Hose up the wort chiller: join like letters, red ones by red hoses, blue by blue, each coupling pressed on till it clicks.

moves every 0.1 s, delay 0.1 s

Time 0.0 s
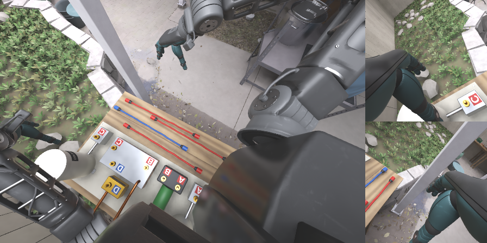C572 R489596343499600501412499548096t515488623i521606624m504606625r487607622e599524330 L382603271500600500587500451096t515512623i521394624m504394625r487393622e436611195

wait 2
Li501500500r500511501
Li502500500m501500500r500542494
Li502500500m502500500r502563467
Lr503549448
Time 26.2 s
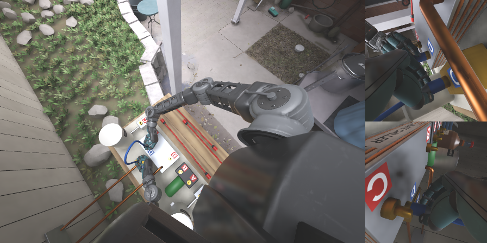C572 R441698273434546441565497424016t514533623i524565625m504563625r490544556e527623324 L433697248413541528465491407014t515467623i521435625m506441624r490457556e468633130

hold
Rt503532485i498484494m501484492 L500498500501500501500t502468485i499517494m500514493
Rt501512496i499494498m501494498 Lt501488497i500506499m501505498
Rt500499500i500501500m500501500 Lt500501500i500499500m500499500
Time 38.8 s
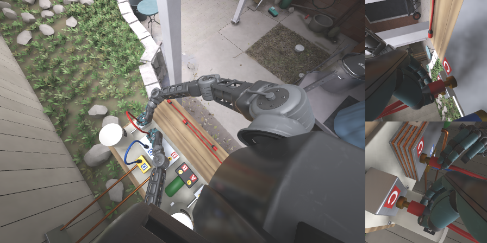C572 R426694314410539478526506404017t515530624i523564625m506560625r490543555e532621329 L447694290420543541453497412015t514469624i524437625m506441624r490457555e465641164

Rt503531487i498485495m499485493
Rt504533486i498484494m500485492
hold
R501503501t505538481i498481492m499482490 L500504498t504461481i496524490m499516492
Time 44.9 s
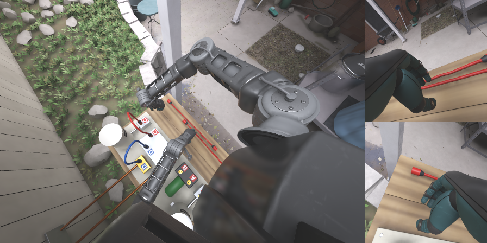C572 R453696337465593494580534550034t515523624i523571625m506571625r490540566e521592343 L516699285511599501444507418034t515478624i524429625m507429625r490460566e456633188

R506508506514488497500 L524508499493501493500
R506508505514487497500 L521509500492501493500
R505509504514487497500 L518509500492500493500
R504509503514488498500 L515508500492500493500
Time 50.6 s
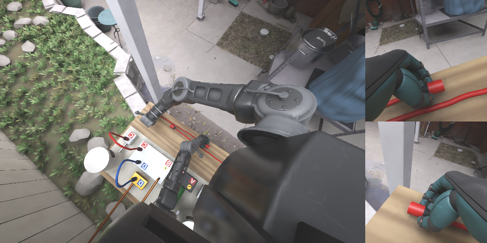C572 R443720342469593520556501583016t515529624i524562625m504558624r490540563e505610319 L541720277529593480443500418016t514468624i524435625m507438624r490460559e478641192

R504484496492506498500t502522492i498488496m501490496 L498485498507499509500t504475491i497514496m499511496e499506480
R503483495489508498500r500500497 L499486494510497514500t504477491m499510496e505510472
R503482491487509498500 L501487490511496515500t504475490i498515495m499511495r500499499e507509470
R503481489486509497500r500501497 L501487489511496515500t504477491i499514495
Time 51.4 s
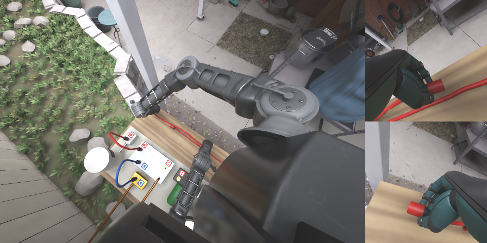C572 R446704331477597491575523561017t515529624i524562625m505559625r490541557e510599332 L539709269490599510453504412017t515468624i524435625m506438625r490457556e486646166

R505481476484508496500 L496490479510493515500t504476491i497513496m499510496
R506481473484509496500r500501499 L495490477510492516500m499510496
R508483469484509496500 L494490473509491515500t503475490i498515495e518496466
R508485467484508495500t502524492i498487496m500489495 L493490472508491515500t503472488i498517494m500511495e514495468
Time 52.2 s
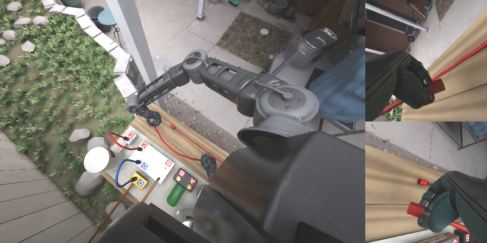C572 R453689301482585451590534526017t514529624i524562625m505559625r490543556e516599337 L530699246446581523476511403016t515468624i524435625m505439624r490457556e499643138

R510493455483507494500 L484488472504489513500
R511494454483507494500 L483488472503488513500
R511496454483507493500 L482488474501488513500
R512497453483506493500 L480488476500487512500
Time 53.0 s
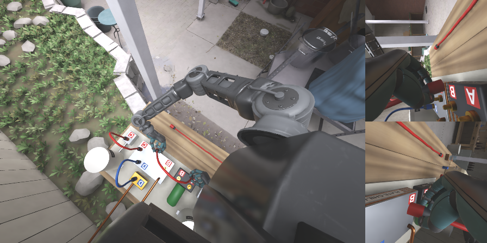C572 R463685261484558420598519495017t514529624i524562625m506559625r490543556e519611331 L513688225417556500507509401017t515468624i523435625m506439625r490457556e502639129

R517501460484506491500 L472494495493488512500t503470488i498517494m500511495
R517500464486506491500 L471496500493489511500t502476491i498514495m500508496
R516500471490504493500 L473498502494492508500
R513500477493502496500 L478498503495495505500
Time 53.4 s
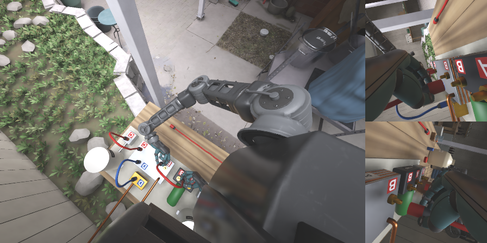C572 R471685243484540410599502483017t514529624i524562625m506558625r490543556e524621324 L499686222411540479524502403017t515468624i523435625m506438624r490457556e505640133

R507500487 L487499502
Rt502523492i497487495
R500500501500500500500 L500500500500500500500
hold
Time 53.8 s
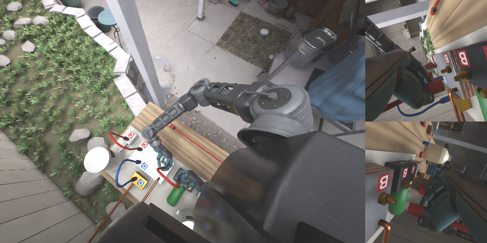C572 R472685240483537409598500482017t514528624i523562625m505558625r490543556e525623323 L496685223411537476526500403017t515468624i523435625m506438624r490457556e504640133

hold
hold
R500505499503500500500 L499504501500500496500
R500511498505500501500 L499508501500500492500
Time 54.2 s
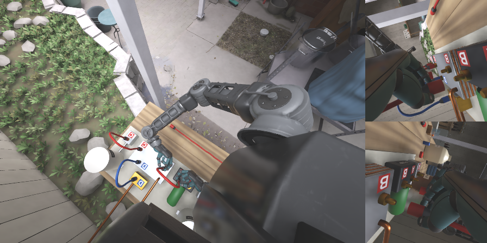C572 R473686239483539409598500482017t514528624i522562625m505558624r490543556e524623323 L496686223411539476526499403017t515468624i523435625m506438624r490457556e504640133

R500513498504500501500 L499511500500500493500
R500513499503500500500m500491496 L499513500500500495500
R500513500 L499513501
R499511500 L500511501
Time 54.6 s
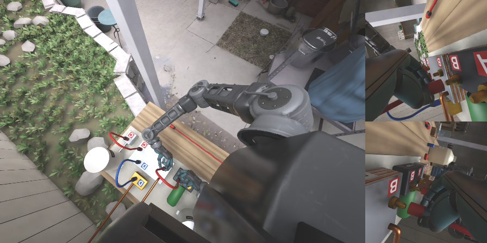C572 R472692239483543411598501482017t514528624i522562625m506558624r490543556e523624320 L495692223415546475526497404017t515468624i523435625m506438624r490457556e504640133

R500509500 L500509500
R500507500 L500507500
R500504500 L500504500
Rt501525492 Lt503473489i499515495m500509497
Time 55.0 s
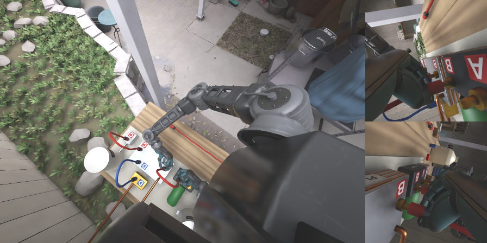C572 R472694239483543411598501482017t514528624i522562625m506558625r490543556e523625319 L495694223415546476526497404017t514468624i523435625m506438624r490457556e504641134

Rt502528490i499485494m500489495 Lt504470487i499517494m500511496
R500502500t503531487i498483493m500487494 Lt505467485i498519493m499513495
Rt503533487
Ri498483493
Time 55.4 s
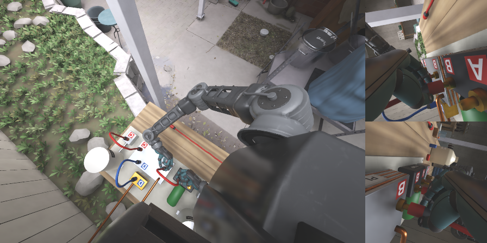C572 R472694239483543411598501482016t513529624i522561625m506558625r490543556e523625319 L495694223415546476526497404016t513468624i523435625m506438624r490457556e504641134

R500503500t505540481i498479491m499483491 L500503499500500500500t507460479i497523491m500517492
R499507500500501499500t506543478i497477490m499481490 L500507497501500500500t508457476i497525490m500519491
R499512500500501497500t506543477 L501511496502500500500m499519491
R499512500500500495500m498481490 L501511495502500500500
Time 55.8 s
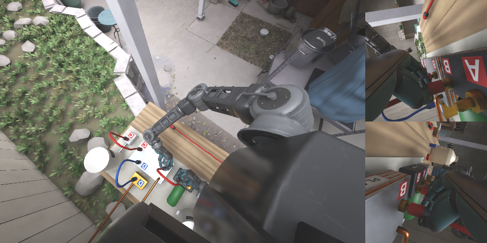C572 R472696239483543411598500482016t513529624i518561624m504558624r490543556e522625318 L495696223414546476526499403016t514468624i522436625m509438624r490457556e504641134

R501512499500500495500t508543477m503480489 L502512494502500500500t508456475
R501514499500500495500 L502513493502500500500i499523491m497520490
R500514500500500495500i504478491m500478488 L502514492501500500500
R499511499
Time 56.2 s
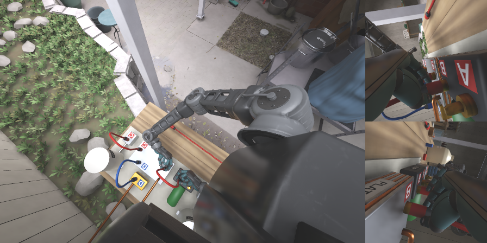C572 R472699239488541410598491483015t509531623i519563625m504561625r490543556e519627312 L496699223414546479526505404015t508467623i525436625m500438624r490457556e504641135

R499509499502501500500 L500506493498500499500
R501507499503501504500 L499503496496500498500
R502504499504501507500 L498500498494499498500e497501501
R502501499504501507500 L497497499495499498500
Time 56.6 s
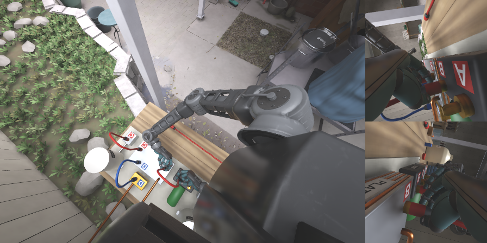C572 R472698239486541410598494482015t511531623i526562625m506560625r490543556e520627313 L496699223414546478526502403015t508467623i526437625m499438624r490457556e504641134

R502499500503500506500 L497496500496500499500
R502498500 L498495500t510456475i494522491m505517491
R501498500 L498495500
R501498500500500501500 L498496500499499501500
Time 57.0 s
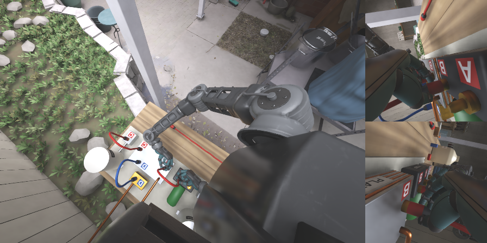C572 R472697239483543411598501481015t515530623i526562625m507559625r490543556e522626317 L496697223415547477525498403014t512467624i528436625m501440624r490457556e503641135

hold
Rt505543477m498480489 L498497501t506457475m504517491
hold
Rt502530488i495486495m499487494 Lt502470487i495515495m503512495
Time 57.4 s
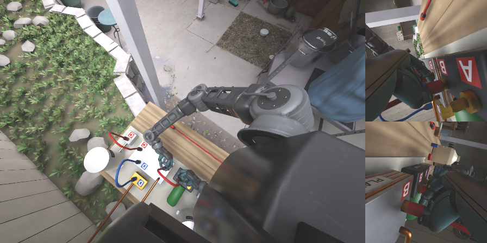C572 R472697239483543411598501481014t515530623i527562625m504557624r490543556e522626318 L496697223415547476526497403014t514467624i528436625m504439624r490457556e503641135

Rt500507498i499496499m502497499 Lt500492498i498504499m499504498
Rt500498500i501501500m503502500 Lt499501500i500499500m497500500
Rt500497500i501503500m502504500 Lt499503500i500497500m497497500
Rt499495500i500507500m501509500r500500501 Lt499508500i500494500m498493500r500501501
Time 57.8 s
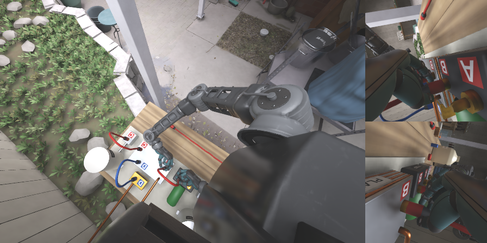C572 R472697239483543411598501481020t515527624i527564625m507560625r490543556e522626318 L495697223415546476526497403019t514470624i528433626m502438625r490457556e503641135

Rt499493500i499510500m500513500r500499505 Lt500511499i499492499m501490500r500502505
Rt500495500i498506500m500509500r500497506 Lt501508500i497496500m503494501r500503506
R500501500t500499500i498502500m499504500r500498507 Lt502503500i496500500m504497500r500502506
R500500502i498499500r500499505 L503499500m503499500r500501505
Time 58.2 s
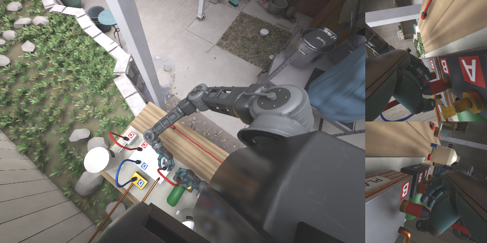C572 R473697239483543411598501481036t515521624i525572625m507571625r490541561e523626318 L495696223415546476526497404036t514479624i526427625m503430625r490459561e503641135

R502496508502499500500r500500504 L509496502502501498500t501499500m502499500r500500504
R505492515505499500500 L515494504504502495500
R506491517509498499500 L517494504506504490500
R507492517512496498500 L518496503508506486500
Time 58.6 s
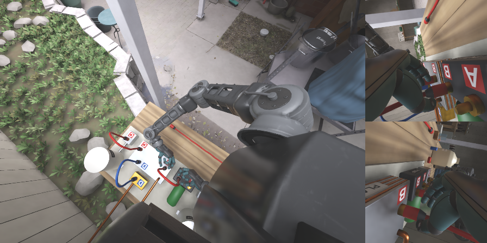C572 R474695243484548414598502483034t515522624i524571625m506571625r490540566e524624321 L500695225417552479524500403035t515478624i524429625m506429625r490460565e504641134

R508492517514495498500e495481517 L518498501509508485500
R510492520515495499500 L521501501508509485500
R511493524515494499500 L525504502507510485500
R513494525515493499500 L527506502506511486500
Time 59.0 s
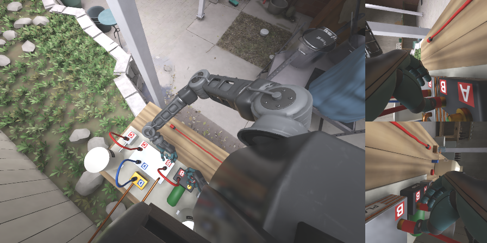C572 R478692252490565425599503490034t515522624i524571625m506571625r490540566e523616329 L509695226429571496513508401035t515478624i524429625m506429625r490460566e501638128

R514495526515492500500 L529508501505512486500
R515496529516491500500 L532510501504513486500
R516498531516490501500 L534512502502514486500
R516499532515490502500 L536512502501514487500
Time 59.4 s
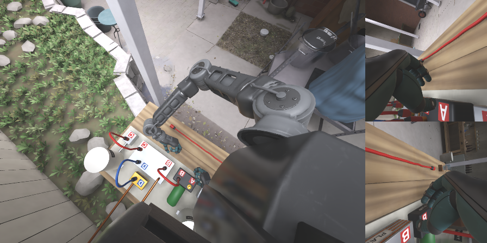C572 R485690265499581442600504503034t515522624i524571625m506571625r490540566e523608335 L523699227447584513496514401035t515478624i524429625m506429625r490460566e497636125

R517501533515490502500 L537511502499514487500e494503505
R518502533516489502500 L539510503498514487500e494504508
R518504532516489503500 L538509504497514488500e496505510
R517505530515489504500 L537507504496515488500
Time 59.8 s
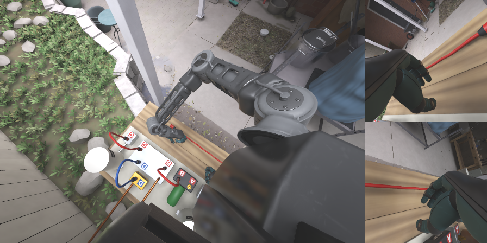C572 R492691280503593463598505520034t515522624i524571625m506571625r490540566e525602340 L541705229467592521478514403035t515478624i524429625m506429625r490460566e495637126

R517506529515489504500 L537504505494515488500
R515507526514489504500 L535501506493514488500
R515509524514489505500 L533499507492513488500
R515510522514489505500 L529499508491513489500
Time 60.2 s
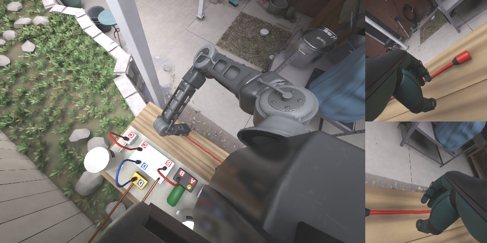C572 R499695293501599484593505537034t515522624i524571625m506571625r490540566e527598343 L557706231488598517460511409035t515478624i524429625m506429625r490460566e494640133

R513510519514489506500 L527498508491513489500
R511510516514489506500 L524497508490512489500
R510511513513490506500 L520496507489511489500
R509511511513490507500 L517497507488511489500
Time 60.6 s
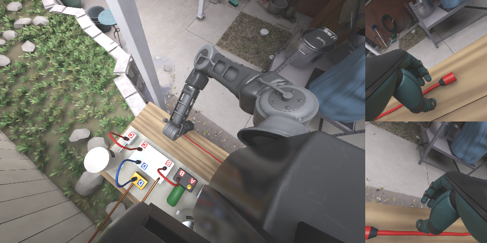C572 R504699302493600504585504553034t515522624i524571625m506571625r490540566e527598343 L570705234506600504445507417035t515478624i524429625m506429625r490460566e490645146

R507511508513490508500 L514499507487511489500
R506510505512490507500 L511500507487510489500
R505510502512491507500 L506503505486509489500
R503509501511492507500 L503505503487508490500e487498533
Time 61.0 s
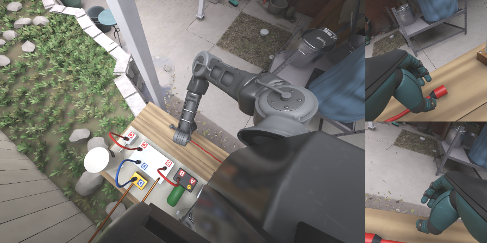C572 R507704306478595523574501567034t515522624i524571625m506571625r490540566e525604339 L576705236522595480431501427035t515478624i524429625m506429625r490460566e484646166

hold
L500500501498501498500
R500500500500500501500
hold
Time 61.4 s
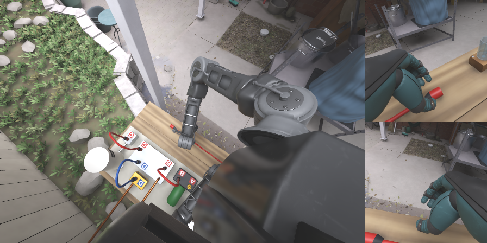C572 R507705306474593527571500570034t515522624i524571625m506571625r490540566e524605337 L577706236526593474429500430035t515478624i524429625m506429625r490460566e482646171

hold
B500500503
B500500515
B500500532
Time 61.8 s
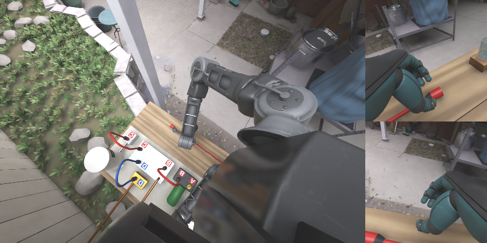C572 R507705306473593527571500570034t515522624i524571625m506571625r490540566e524605337 L577706236526593474429500430035t515478624i524429625m506429625r490460566e482646171

B500500545
B500500548
B500500539
B500500521
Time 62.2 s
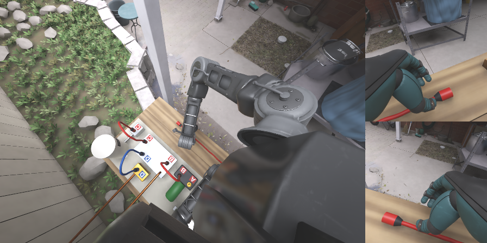C572 R507705306473593527571500570034t515522624i524571625m506571625r490540566e526605338 L576706236526593473429500430035t515478624i524429625m506429625r490460566e481646172

hold
hold
hold
hold
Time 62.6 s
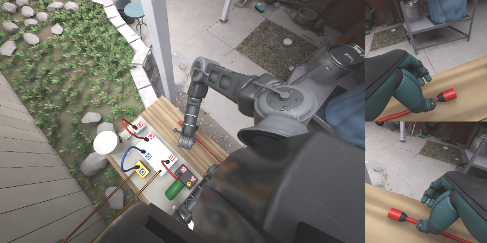C572 R507705306473593527571500570034t515522624i524571625m506571625r490540566e524605337 L576706236526593474429500430035t515478624i524429625m506429625r490460566e482646171

hold
R495506505 L503506497
R490513510 L506513494
R487517513 L508517492500501500500
R487518513 L508518491
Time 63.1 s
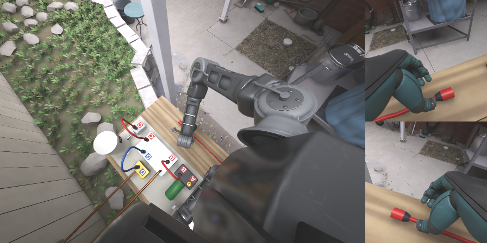C572 R504709309474593527572500570034t515522624i524571625m506571625r490540566e523606337 L578709235526593473429500430035t515478624i524429625m506429625r490460566e484646170

R488518512 L507518492
R490517509 L506517493
R493515507 L504515496
R496513505 L502512498500501500500
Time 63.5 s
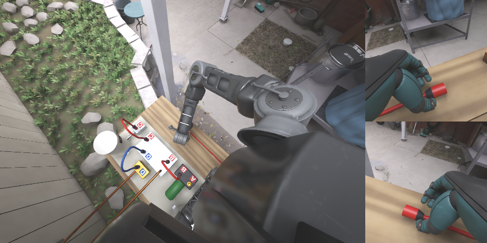C572 R500717314474593527572500570034t515522624i524571625m506571625r490540566e522609334 L581717231526593473428500431035t515478624i524429625m506429625r490460566e487646170

R498510502 L501509499
R499507500 L500507500
L500504499
R500501500
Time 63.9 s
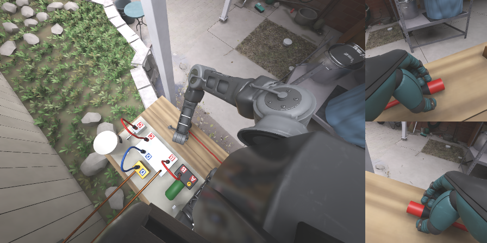C572 R499721315474593527572500570034t515522624i524571625m506571625r490540566e521610333 L581720231526593473427500431035t515478624i524429625m506429625r490460566e488646171

Rm500500501
hold
Rt500504501i500496500m500496501 Lt500496500i500505500m500504500
hold
Rt500504500i500495500m500495500 Li500505500m500504500
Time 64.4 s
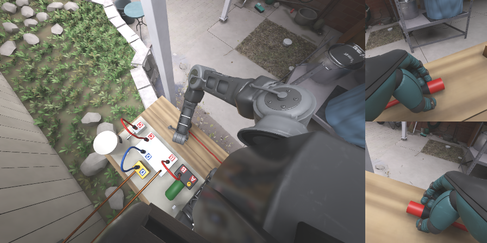C572 R499721315474593527572500570030t515524624i524569625m506569625r490540566e521610333 L581721231526593473427500431031t515476624i524431625m506431625r490460566e488647171

Rt500505500i500495500m500495500 Lt500497500i500505500m500504500
Rt500505500i500495500m500495500 Lt500497500i500505500m500504500
Rt500505500i500495500m500495500 Li500505500m500504500
Rt500499500i499500500m500495500 Lt500502501i499500500m500504501
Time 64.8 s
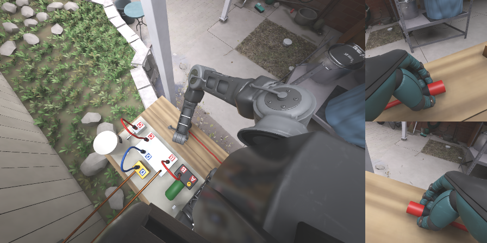C572 R499721315474593527572500570021t515528625i524564626m506563625r490540566e521610333 L581721231526593473427500431022t515473624i524437626m506436625r490460566e488647171

Rm500495500 Lt500502500m500504500
Ri500500499m500495500 Lm500504500
Rt501509498i500496499m500498499 Lm500505500
Rt502523493i499490497m499493496r500500498
